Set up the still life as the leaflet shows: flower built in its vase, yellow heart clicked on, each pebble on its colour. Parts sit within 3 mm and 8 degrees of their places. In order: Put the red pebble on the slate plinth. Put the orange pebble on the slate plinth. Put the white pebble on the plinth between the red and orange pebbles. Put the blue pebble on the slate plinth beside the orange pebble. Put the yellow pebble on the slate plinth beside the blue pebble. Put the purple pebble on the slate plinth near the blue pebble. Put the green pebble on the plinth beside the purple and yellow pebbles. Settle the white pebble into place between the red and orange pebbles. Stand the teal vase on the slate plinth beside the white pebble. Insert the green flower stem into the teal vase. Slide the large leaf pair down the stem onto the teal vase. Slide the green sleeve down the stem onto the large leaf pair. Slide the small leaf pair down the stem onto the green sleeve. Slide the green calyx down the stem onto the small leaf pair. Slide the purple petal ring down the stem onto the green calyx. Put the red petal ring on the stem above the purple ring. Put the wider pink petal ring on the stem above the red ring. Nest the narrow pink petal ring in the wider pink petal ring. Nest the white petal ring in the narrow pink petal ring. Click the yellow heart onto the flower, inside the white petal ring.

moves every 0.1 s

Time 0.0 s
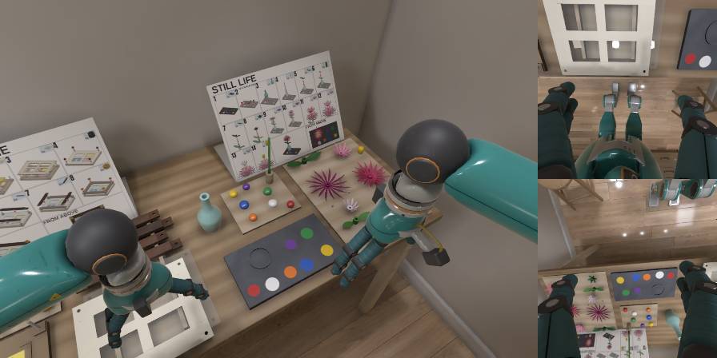C548 R544619312501600499411500454126t500425646i512574647m488574647e602575268 L453635295501600500589499545126t500575645i512426647m488426647e394589251

hold
R500496499e503504505 L500496500
R500488499e506506512 L500487499501500500500e501498501
R501479499501500501500e507503515 L501478499e503494501
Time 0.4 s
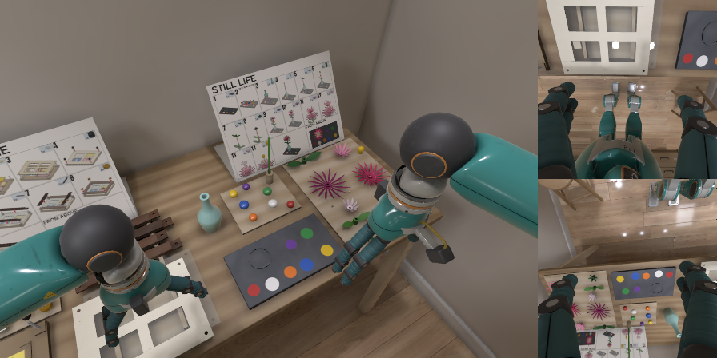C548 R545615312500600500411500454126t500425646i512574647m488574647e603577270 L453631294500600501589499545126t500575645i512426647m488426647e394589251

R501474499e505500517 L501473500501500501500e505487499
R500474499e502503522 L501474500e506483497
R500479500e498520536 L500479500e505485496
R500486501e497516530 L499486501499500500500e504486495
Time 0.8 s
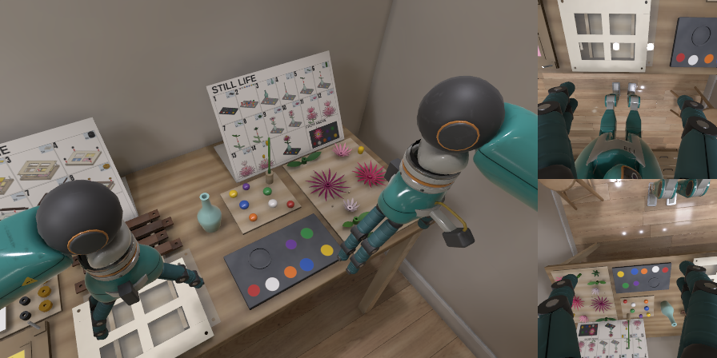C548 R545604312499600501411500454126t500425646i512574647m488574647e605580281 L453620294500600502589499545126t500575645i512426647m488426647e396582250

R498495503499500499500e498501513 L499495502499500499500e503492495
R499502501 L499503500499500499500e501501499
hold
R500501500 L500502500
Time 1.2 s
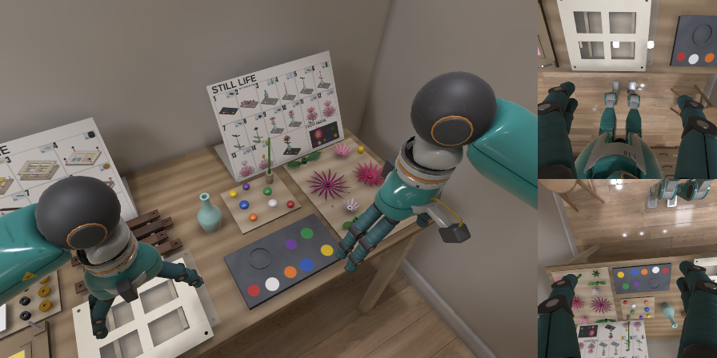C548 R544605312501600499411500454126t500425646i512574647m488574647e604580284 L453621295501600500589499545126t500575645i512426647m488426647e397581249

L501497501500500500500
R500498500500500500500
R500499500 L500499499 B501499500
B503496500
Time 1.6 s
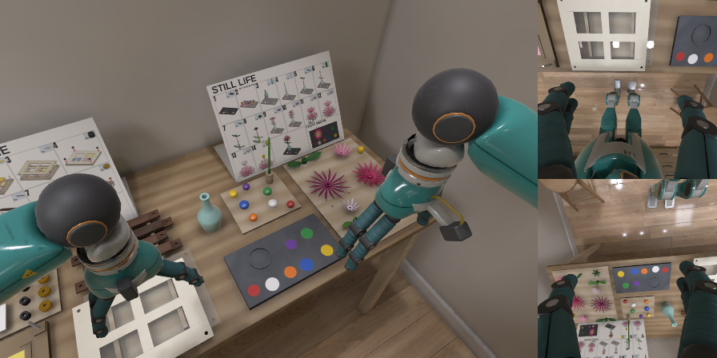C548 R544604313501600500411501454126t500425646i512574647m488574647e604581285 L453620295501600500589499545126t500575645i512426647m488426647e397581250

B505491501
B508486501
B511481502
B514477502
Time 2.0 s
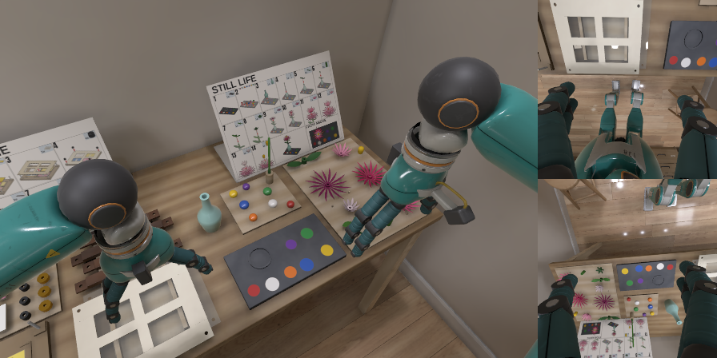C548 R548604319501600500411501454126t500425646i512574647m488574647e607581290 L457620301501600500589499546126t500575645i512426647m488426647e400581255

B516473502
B518470502
B519468503
B520466503
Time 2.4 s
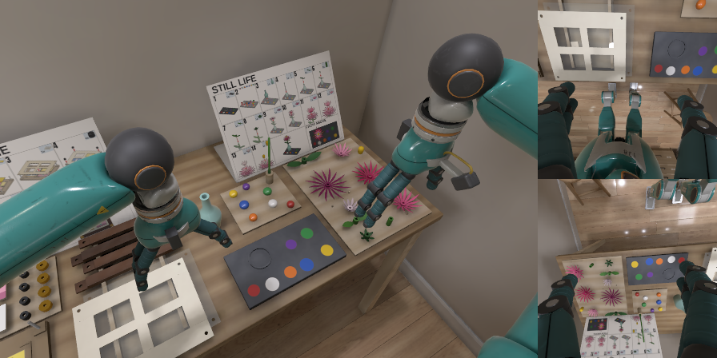C548 R555604333501600500412501453126t500425646i512574647m488574647e614581304 L464620314501600500589499546126t500575645i512426647m488426647e407581266

B521464503
B522463503
B523462503
B522463503
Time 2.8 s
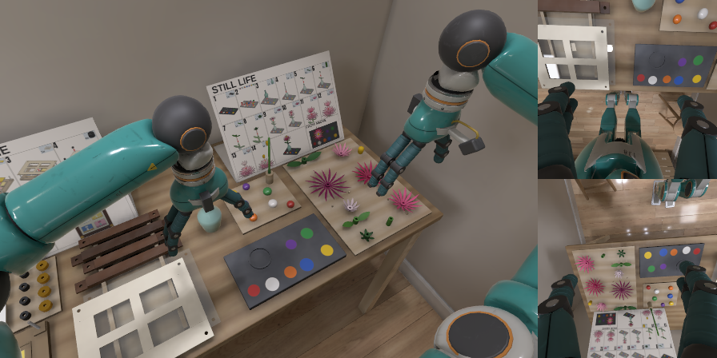C548 R564604349501600500412500453126t500425646i512574647m488574647e623581320 L473620330501600500588499547126t500575645i512426647m488426647e417581281

R500500500 B521464503
B521466503
B520468503
B517471502
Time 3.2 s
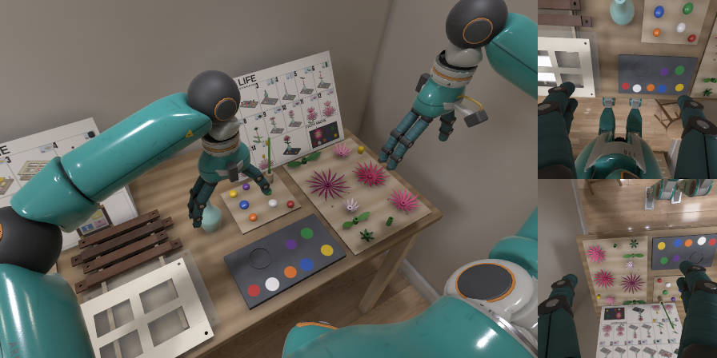C548 R572604364501600499412500452126t500425646i512574647m488574647e631581336 L481620344501600500588499548126t500575645i512426647m488426647e425581295

B515474502
B513478502
B511482502
B508486501
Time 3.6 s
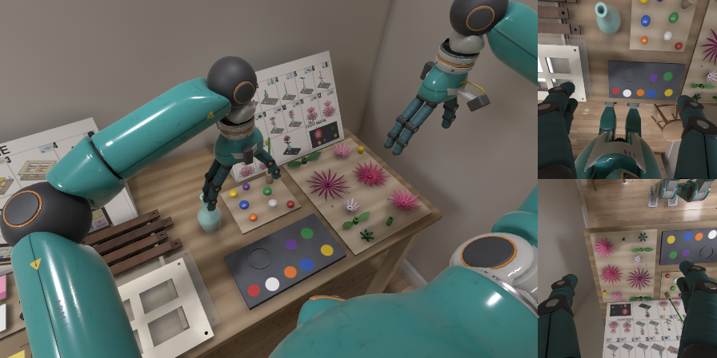C548 R577604374501600499413500451126t500425646i512574647m488574647e636581347 L486620353501600500588499548126t500575645i512426647m488426647e431581305

B505491500
hold
hold
hold
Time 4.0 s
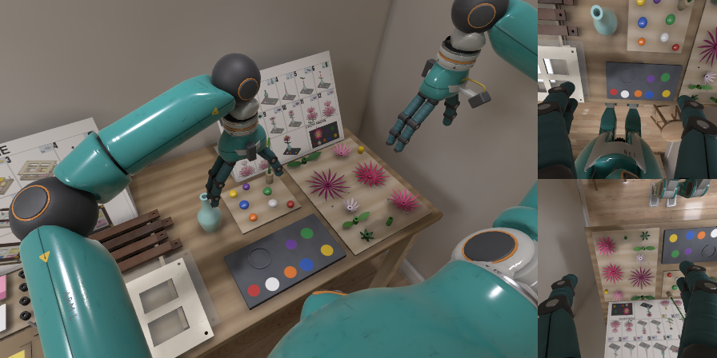C548 R577604375501600500413500451126t500425646i512574647m488574647e638581349 L487620354501600500588499548126t500575645i512426647m488426647e432581307

hold
hold
hold
hold
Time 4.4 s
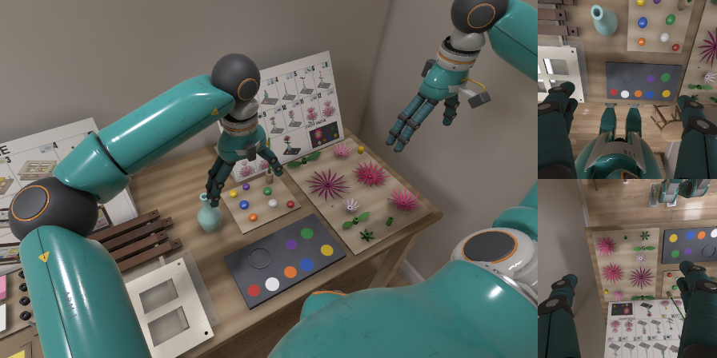C548 R578604375501600500413500451126t500425646i512574647m488574647e638581349 L487620354501600500588499548126t500575645i512426647m488426647e432581307

hold
hold
hold
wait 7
R499496500t500507500i500494500m500494500e499495499 L500496500
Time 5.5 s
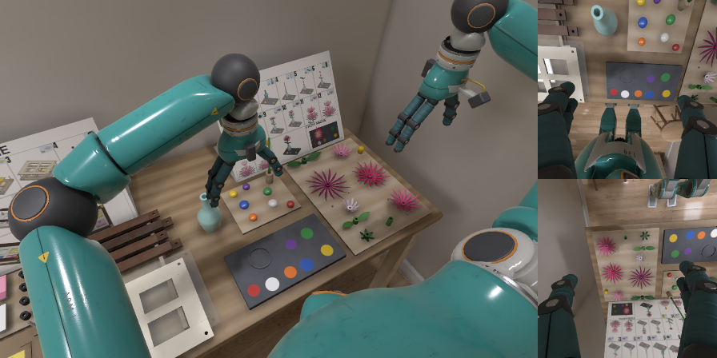C548 R577604375501600499413500451126t500425646i512574647m488574647e638581349 L487620354501600500588499548126t500575645i512426647m488426647e432581307

R498491500t500512500i500488500m500488500e498491498 L499491500e500490496
R498489500500499500500t500511500i500489500m500489500e497489498 L499489499e500487495
R499490500t500509499i500490499m500490499e498489498 L498490499e500488496
R492497502500498500500t500507500i500489500m500489500e495493503 L490489496501500499500e492486489
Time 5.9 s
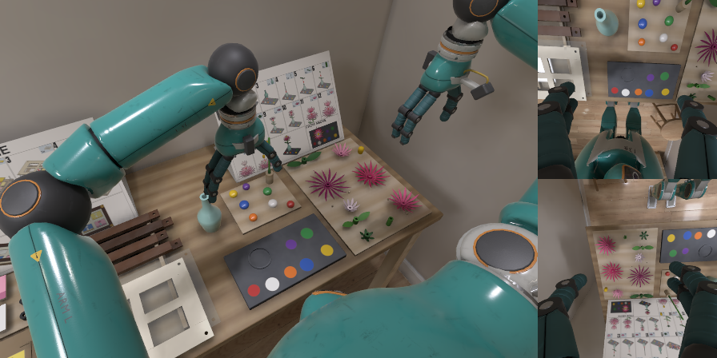C548 R577600375501600499413500450103t500439646i512559647m488559647e637576348 L486615354501600501588499548126t500575645i512426647m488426647e432577305

R476513504500496500500t500506500i500489500m500489500 L473487490502500497500e476485475
R463529506500494500500t500506500i500488500m500488500 L458490484502500496500e464492465
R460538506500493500500t500506500i500489498m500489498 L450497481502500496500
R463541506500492500500t500507500i500489494m500489494 L449503480503500496500
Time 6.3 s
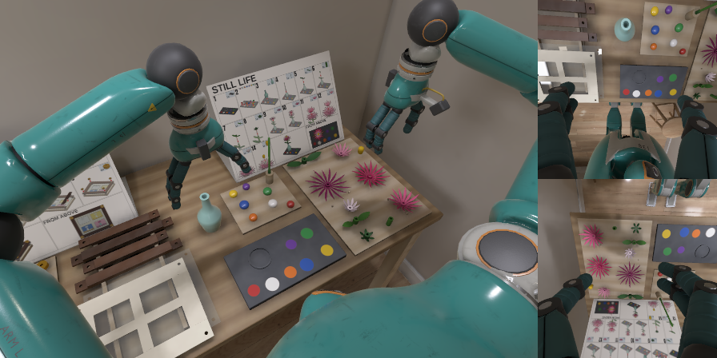C548 R562613378501600499418501443082t500446646i512545646m488545646e630579357 L468612347506600504587492548126t500575645i512426647m488426647e419573293

R465543506500492501500t500508500i500488488m500488488 L449507479503500496500
R465543506501493501500t500509498i500488486m500488486 L449507479503500496500
R465543505501493501500t500509495i500489490m500489490e477517519 L448508479502500496500
R465543505500492500500t500509491i500491494m500491494 L448508479502500496500
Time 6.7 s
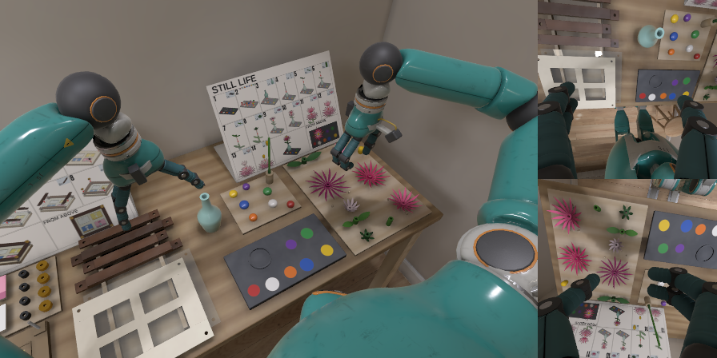C548 R547632380501600500425500434056t500457643i512530632m488530632e620587366 L446616338513599509587485548126t500575645i512426647m488426647e405579273

R465542506500492500500t500510488i500497498m500497498 L449508479502500496500
R465543506500493501500t500511488i500497499m500497499 L450507480503500496500
R465543506501493501500t500510492 L451507481503500496500e490505458
R465543506501493501500t500507498 L457507483502500497500e494502465
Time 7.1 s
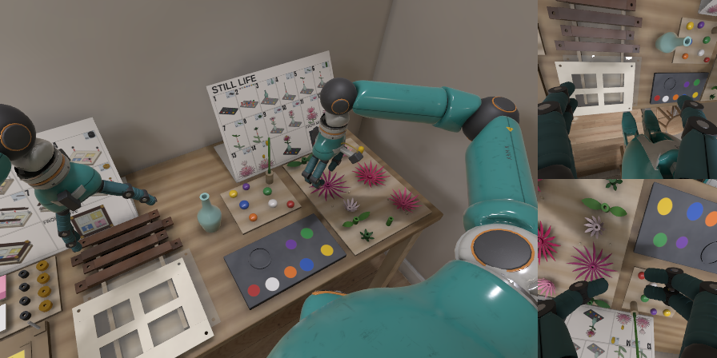C548 R531650383500600500433500426039t500470630i512527630m488527630e607598374 L424619330519597513585477547126t500575645i512426647m488426647e398583254

R465543506501492501500t500505502i500492497m500492497 L468505487501500498500
R467543506500493500500t500496501i500499500m500499500e468523507 L481503492501500499500
R468541505501493500500t500503498i500499500m500499500 L491500497
R474538504501494501500t500501498i500503502m500503502
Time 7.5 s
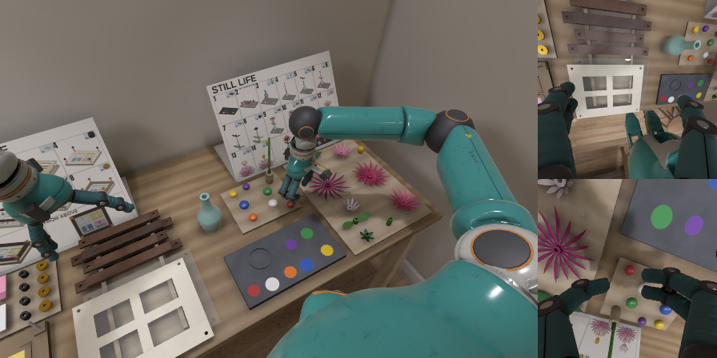C548 R517668386501600500441500419035t500472630i512524630m488524630e593608378 L417620327520597515585475546126t500575645i512426647m488426647e397582247

R484532502500495501500
R492519502
R496508500501499500500i500501500m500501500
hold
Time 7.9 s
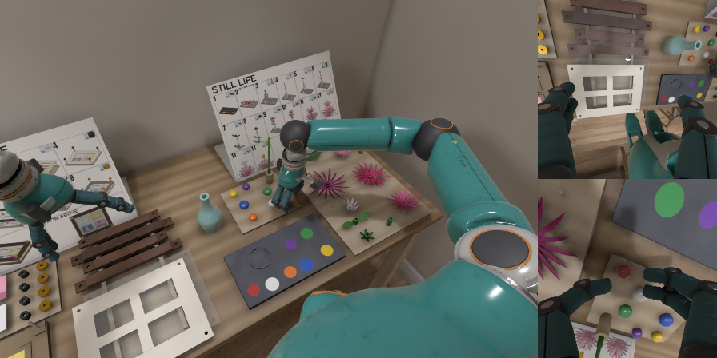C548 R514676386500600500444500417035t500473629i512525631m488525631e588614378 L417620327520597514585475546126t500575645i512426647m488426647e397583247

R500499500
hold
R501503501
R501509503
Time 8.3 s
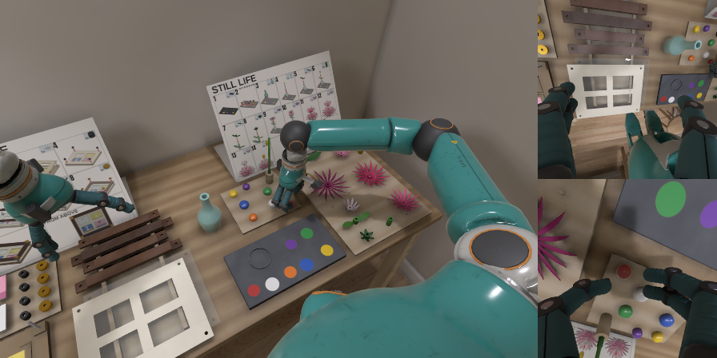C548 R514676387500600501444501417036t500473629i512526631m488526631e588614378 L417620327520597514585476546126t500575645i512426647m488426647e397583247

R501513504499500500500
R500514503
R500511501
R500506500
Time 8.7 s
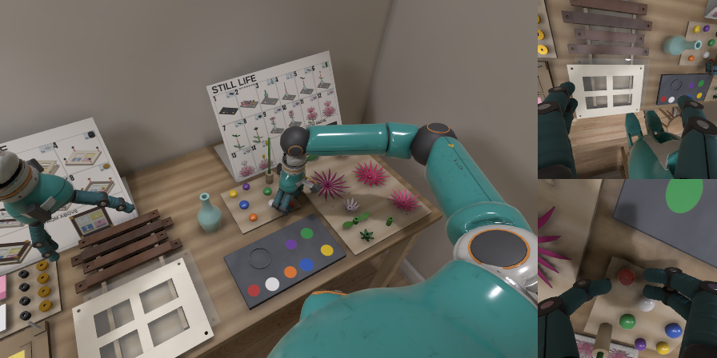C548 R514682388500600500444500417036t500473629i512526631m488526631e588616377 L417620327520597514585476546126t500575645i512426647m488426647e397583247

hold
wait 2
R500502500
R500504500
R500505500
